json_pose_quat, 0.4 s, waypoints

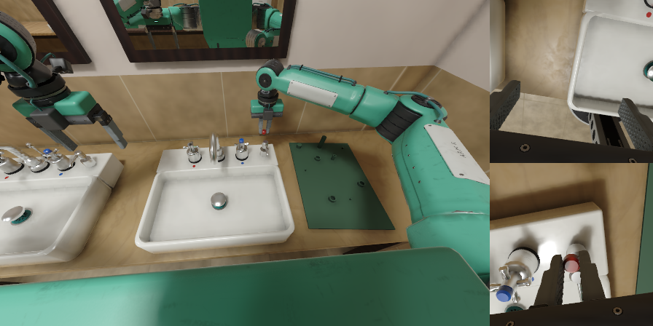R 643 -122 207, 0 0 -100, 0 -100 0, 17. L 446 333 351, 0 0 -100, 0 -100 0, 110. Base. Camera 132 -5 628, 63 -5 -77, -8 -100 0
{"right": {"position": [0.643, -0.122, 0.207], "rotation": [0.002, 1.000, 0.000, -0.001], "gripper": 0.017}, "left": {"position": [0.446, 0.333, 0.351], "rotation": [0.002, -1.000, 0.000, 0.001], "gripper": 0.110}, "base": [0.000, 0.000, 0.000]}

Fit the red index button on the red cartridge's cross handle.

{"right": {"position": [0.626, 0.019, 0.272], "rotation": [0.000, 1.000, 0.000, 0.000], "gripper": 0.000}, "left": {"position": [0.446, 0.334, 0.351]}}
